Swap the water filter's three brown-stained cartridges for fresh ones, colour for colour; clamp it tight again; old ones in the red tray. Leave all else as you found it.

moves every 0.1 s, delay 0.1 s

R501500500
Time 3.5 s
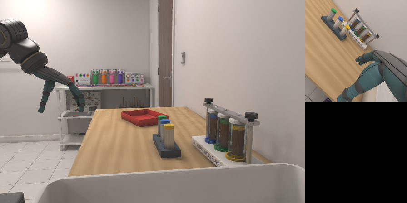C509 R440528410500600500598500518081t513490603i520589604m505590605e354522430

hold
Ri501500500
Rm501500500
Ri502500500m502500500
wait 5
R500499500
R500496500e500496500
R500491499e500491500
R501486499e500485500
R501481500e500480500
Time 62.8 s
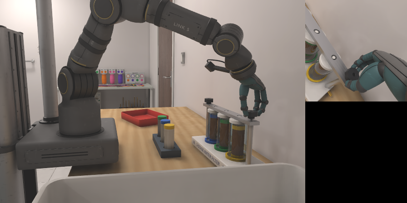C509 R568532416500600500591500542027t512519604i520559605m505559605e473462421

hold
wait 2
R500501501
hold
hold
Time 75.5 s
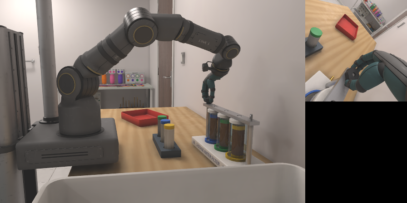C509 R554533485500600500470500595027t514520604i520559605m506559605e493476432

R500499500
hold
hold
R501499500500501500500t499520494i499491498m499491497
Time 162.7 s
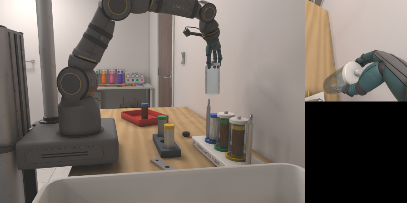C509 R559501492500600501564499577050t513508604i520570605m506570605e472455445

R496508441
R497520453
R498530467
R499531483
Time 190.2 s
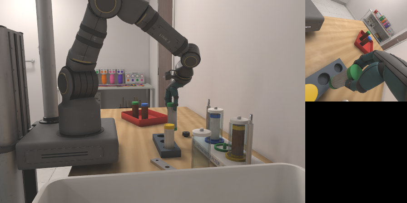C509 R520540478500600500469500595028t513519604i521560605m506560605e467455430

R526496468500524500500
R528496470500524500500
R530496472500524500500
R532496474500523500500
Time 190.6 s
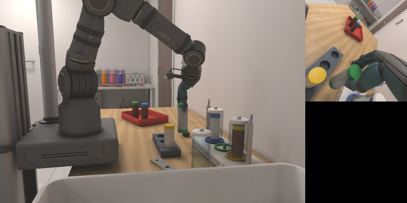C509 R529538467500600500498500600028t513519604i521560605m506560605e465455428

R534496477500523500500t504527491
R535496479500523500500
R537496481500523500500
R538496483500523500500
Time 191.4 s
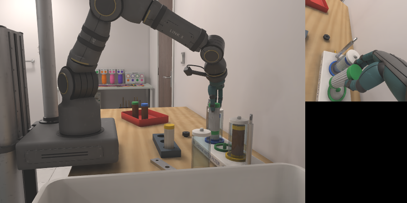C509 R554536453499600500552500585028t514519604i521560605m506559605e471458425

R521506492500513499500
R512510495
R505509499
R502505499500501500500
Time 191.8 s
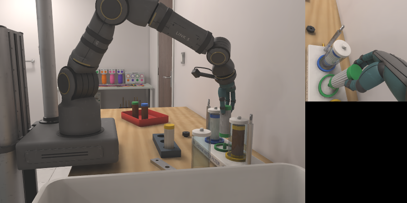C509 R561538450500600500563500577028t514519604i521560605m506559605e474461425

hold
hold
hold
R500505500t503536484i497479493m499483493
R500512499501500500500t503538483i497478493m499481493
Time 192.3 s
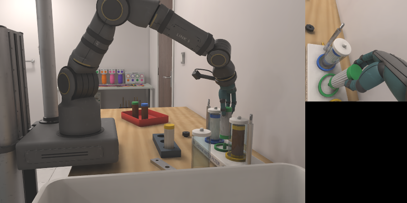C509 R561539450500600500564500577028t514519604i521560605m506559605e475461425

R501519499t504538482
R501522499m499481492
R501522499
R500521500
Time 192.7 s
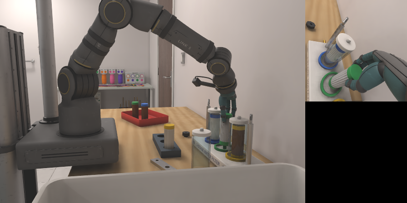C509 R562545450500600501564499577027t513520604i522560606m505559605e477463423

R499521500500500501500
R500522500
R500517500
hold
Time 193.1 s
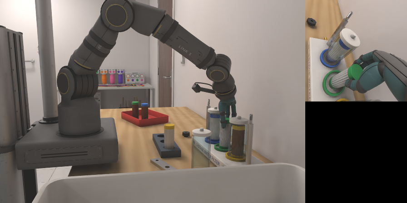C509 R561549450500600501564499577027t513519604i521560605m504558605e479465422

hold
hold
R501507499500499501500t502521494i498489497m500490497
R501501499t500501500i500500501m500500501
R501500499500499501500t500499500i500501500m500501500
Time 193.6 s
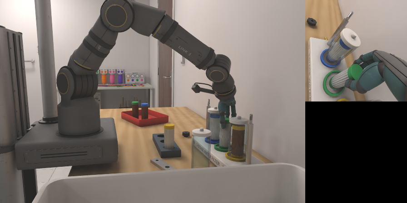C509 R561549450500600501564499577028t513518604i521560605m504558604e479465422

R501499500t500499500i500501500m500502500
R500494500t500499500i500502500m500502500
R500486500t500498500i500502500m500502500
R499474498t500492499i499508499m500508500
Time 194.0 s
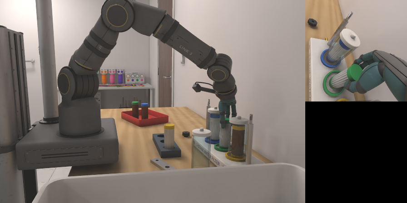C509 R561548450499600501563499577033t513516604i522562606m504561605e479465422

R496466496500499500500t499488500i499512499m501513500
R487470488500497500500t499485500i499516500m501517500
R476480479500495500500t500484500i499517500m501518500
R464492469500493500500t500488500
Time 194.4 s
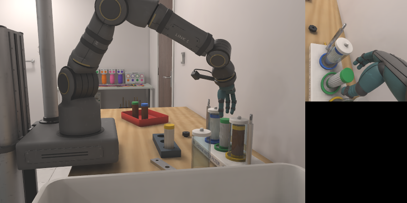C509 R559538448499600501562499579062t513502604i521578606m505577605e474461424

R457498463499492500500i499505500
R455502462499491500500t500498500e471490493
R458503464499492500500
R468503472500493500500i500499500
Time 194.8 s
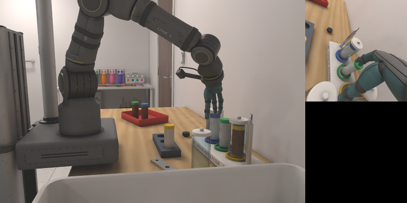C509 R544537435500600500554500584081t513493604i520586605m505586605e464457422

R478502481
R489501491
hold
hold
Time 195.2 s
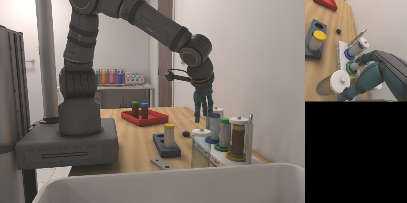C509 R537538429500600500550499587080t513493604i520585605m505586605e459455422

hold
R500506500t500504500i500497500m500497500
R500514500t500506500i500495500m500495500
R500526500i500495500m500495500
R501533500t500504500i500498500
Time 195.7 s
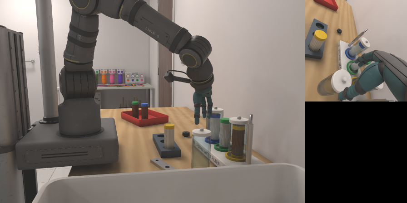C509 R536540429500600500550500587073t513497605i520582605m505583605e459455421

R501532499t500515501i500493501m500492500
R500524500t500501500i500499500m500498500
R500514500t500497500
hold
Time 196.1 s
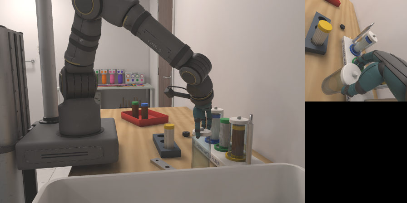C509 R537550429500600501550500587058t513506605i520576606m505577605e463459416

hold
hold
Rt500501500i500498500m500497500
Rt500507500i500492500m500491500
Rt500510500i500488500m500488500
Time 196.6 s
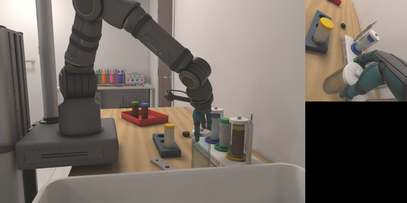C509 R536552429500600500550500587064t513501605i520577605m505577605e463460415

Rt500510500i500489500m500488500
Rt500502500i500498500m501500500
Rt500506500i500499500m500498500
Rt501516499i500496500m500495499
Rt501521498i499492499m500490498
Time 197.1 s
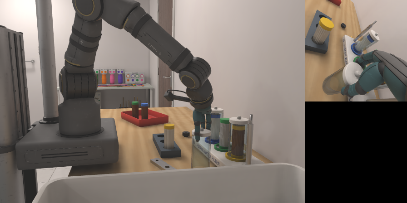C509 R536552429500600500550500587052t513506605i520570606m505570605e463460415

Ri499491499
Rt501521497i499489498m500488497
R500498500i499489499
R500493500
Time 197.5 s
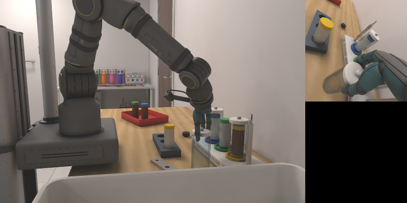C509 R536552429500600500550500587050t513507605i520569605m505569605e463460415

R500485500
R501470500
R501456500
R502444501
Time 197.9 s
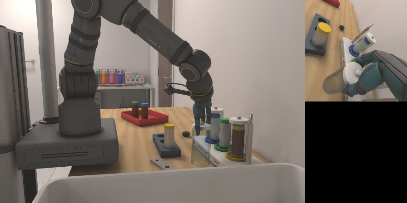C509 R536545429500600500550500587050t513507605i520569605m505569605e462458417

R505438504500501500500
R512438510500504500500
R520441518500508500500
R530450527500512500500
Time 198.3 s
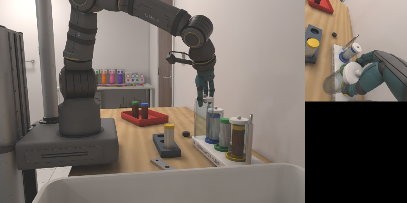C509 R539524431500600500553500585050t513507605i520569605m505569605e457453427

R538460534500515500500
R543470538501517500500
R543477538501517500500
R537490532501515500500
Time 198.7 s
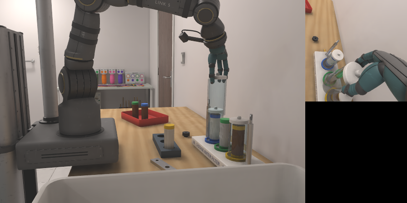C509 R552510442500600500567500574050t513507605i520569605m505569605e459452431

R529503525500512500500
R517514514
R508516507500503499500
R502512501
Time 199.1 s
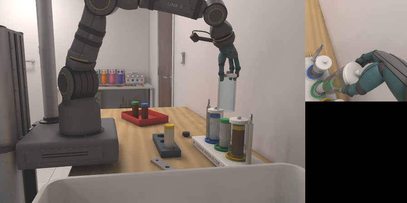C509 R561511450499600500576500565049t513507605i520569605m505569605e466454431

R501506500
hold
hold
hold
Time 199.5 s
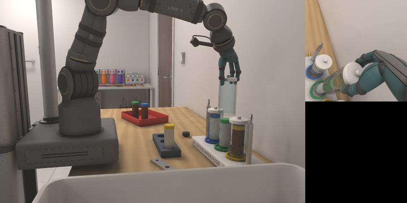C509 R561514451500600500576500565049t513507605i520569605m505569605e466455431

R500506499
R499514499
R500529499
R500541500
R500551500
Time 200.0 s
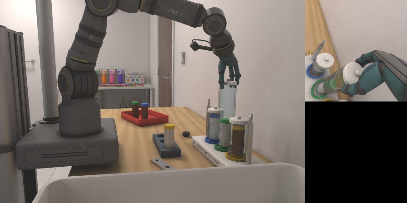C509 R561518451500600500576500565049t513507605i520569605m505569605e467455430

R500553500
R500546500
R500536500
R500525500
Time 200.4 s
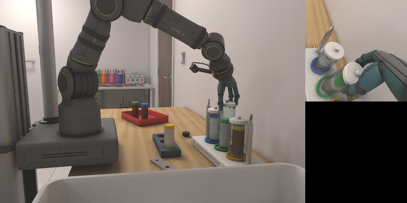C509 R561536450500600500576500565049t513507605i520569605m505569605e471459426

R500518500
R500510500
hold
hold
